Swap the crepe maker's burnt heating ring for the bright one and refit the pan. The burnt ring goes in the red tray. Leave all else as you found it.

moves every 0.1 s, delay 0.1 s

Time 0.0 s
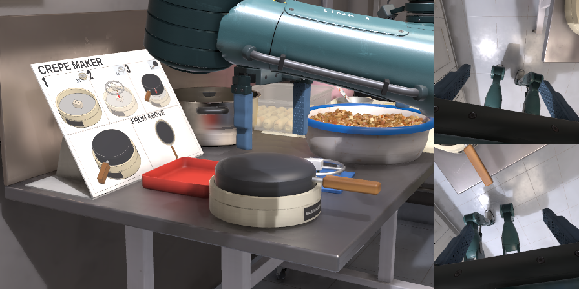C512 R582543516501600500569500572110e650498543 L516546466500600500569500572110e492502396

hold
B501498502
B502495506
B504489513
B507483520
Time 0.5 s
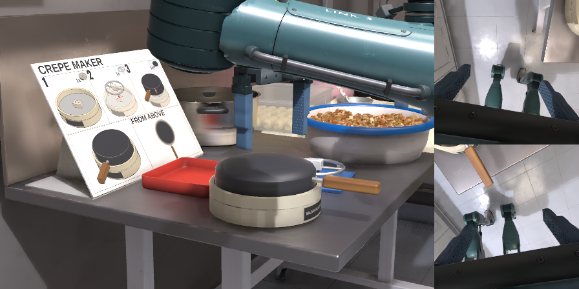C512 R581543516501600500568500573110e650498544 L516546466500600500568500573110e493502396

B510478526
B512474530
B513471534
B514468538
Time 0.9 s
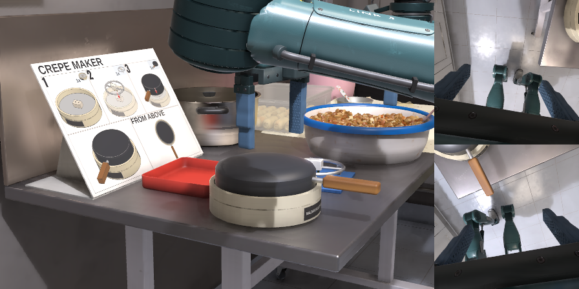C512 R577542523501600500562500578110e644498555 L516546468500600500562500578110e498502396

B515466541
B516464543
B517463544
B517464542
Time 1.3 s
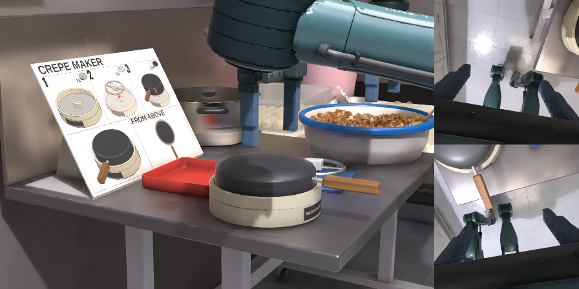C512 R569542533501600500552500585110e632498572 L516546471500600500552500585110e506502397

B516466540
B514468538
B512472535
B511475530
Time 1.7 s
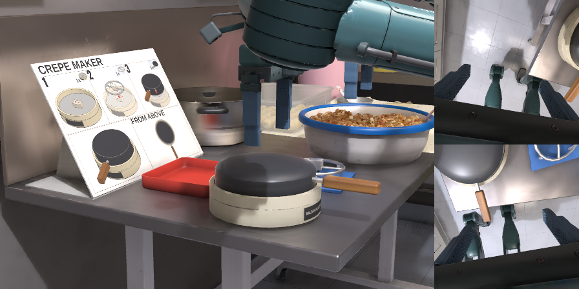C512 R561543542501600500542500591110e618498589 L515546474500600500541500591110e515502399

B509479525
B507484519
B505489513
B502495506
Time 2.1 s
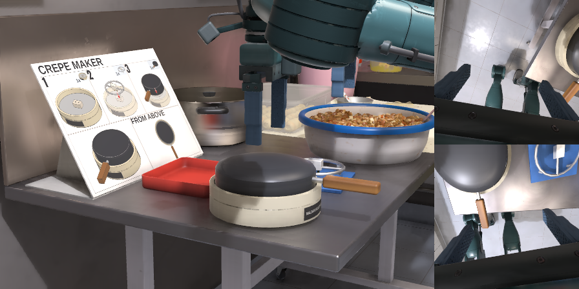C512 R555543546501600500535500594110e608498598 L515546475500600500535500594110e520502401

hold
hold
hold
hold
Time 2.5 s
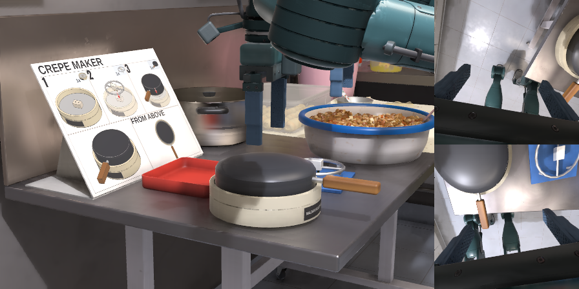C512 R555543546501600500535500594110e607498599 L515546475500600500535500594110e521502401

hold
R497501509501501502460 L505503508501501502460
R493503519502501504460 L511507517502501505460
R490506532503502507460 L518512529504502509460
R487507541504503509460 L522515537505503511460
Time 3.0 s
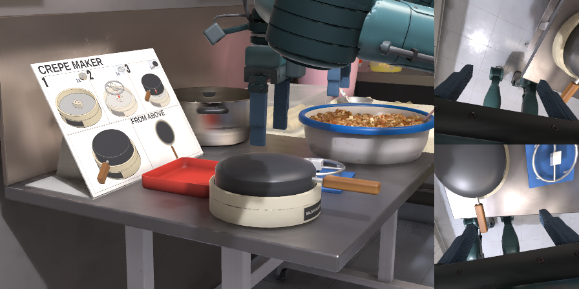C512 R553543550498600502535499594095e609499600 L517547478497600502535500594098e520502403

R484508547505503511465 L525517542506503513461
R483508549505503512500 L526518544506503513500e497496542
R483508550505504512500 L527517545506503513500
R484508550506504512500 L527516544506503513500
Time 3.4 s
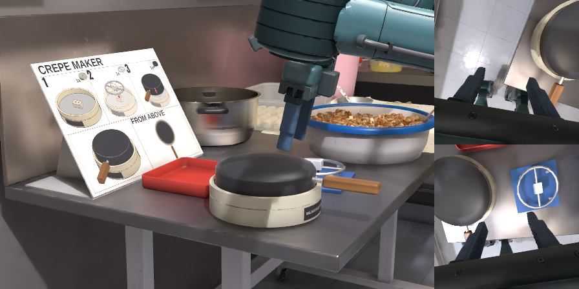C512 R547546569483598508539499592059e619504604 L527554495479597510539499592062e518501418

R484510549506503512500 L527517544507504513500
R484512548505503511500e519508503 L527517544507504513500
R485515544504503510500 L526515542506503513500
R486515540504503509500 L524514539505503512500
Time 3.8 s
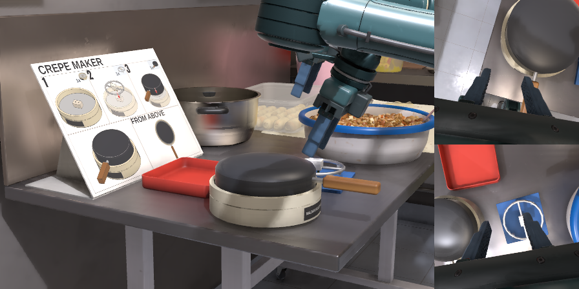C512 R540551590468593516544499590051e628509606 L538562514461590520544499590050e520502440

R490513531503502507500 L519512530504503509500
R493509521503501505500 L513508521503502506500
R496505510 L506503510502501503500
L502500503501500501500
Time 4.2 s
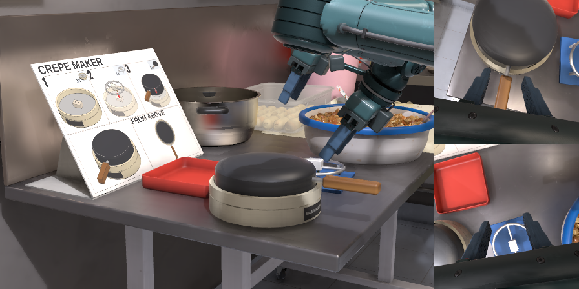C512 R536556604459589522547500588051e632512606 L547567528450583526547500588050e527504458

L500500500
hold
hold
hold
L499509499501500503500e501500502
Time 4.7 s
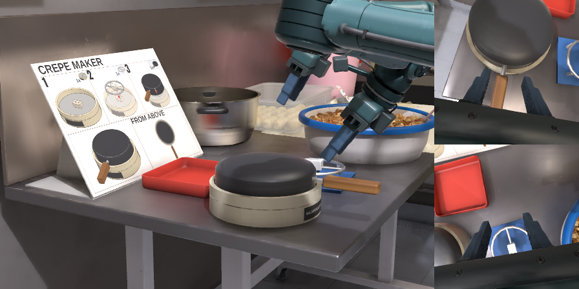C512 R535557605459588522547500588051e632512606 L547567528449582527547500588050e527504459

L497518499503500505500e502506505
L497528500505500508500e504512510
L497533500506500511500
L499532500506501511500
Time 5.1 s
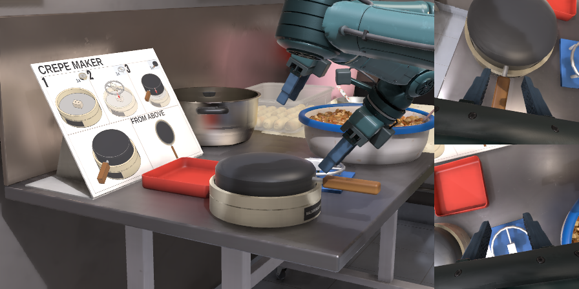C512 R535557604459588522547500588051e632512606 L546574528444577530547500588050e528507461

L499525500505500509500
L499519500503500505500
L500513500
L500506500
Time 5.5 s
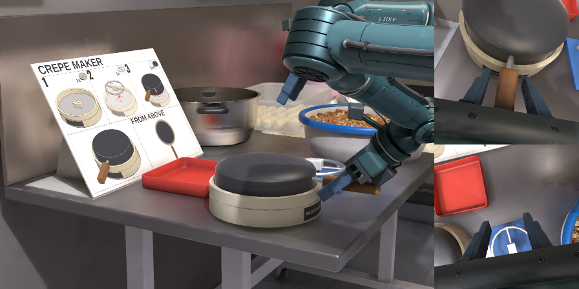C512 R535557604459588522547500588051e632512606 L546585528435567535547500588050e531514466

L500502500
hold
hold
L499501500500500501460
L499501500500500501460
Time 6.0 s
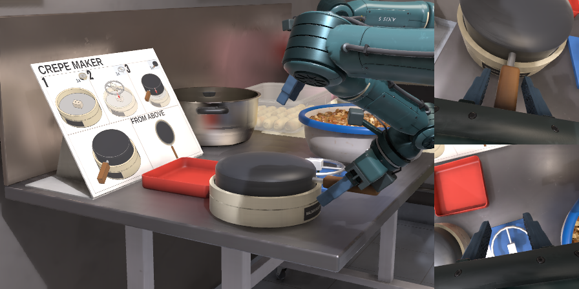C512 R535557604459588522547500588051e632512606 L546587528435567535547500588050e531515466

L499501500500500500460
L499500500500500500460
hold
hold
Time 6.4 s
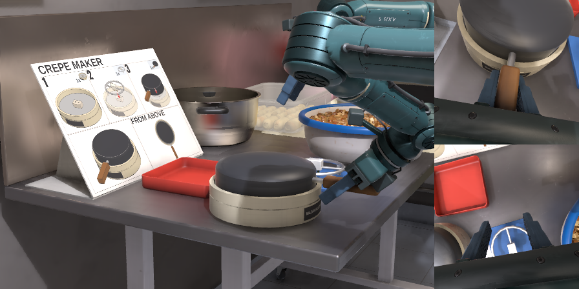C512 R535557604459588522547500588051e632512606 L546587528435567535547500588024e531515466

L499499501
L499494501
L499487501e500490499
L499479501e500485499
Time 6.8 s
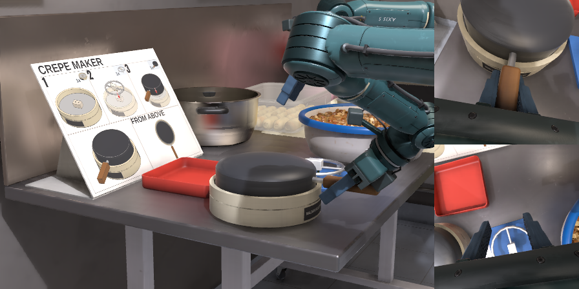C512 R535557604459588522547500588051e632512606 L546587528436568535547500588024e530515466

L501474500e500484498
L500470500e500484497
L500469500e500484496
L499471500e501483496
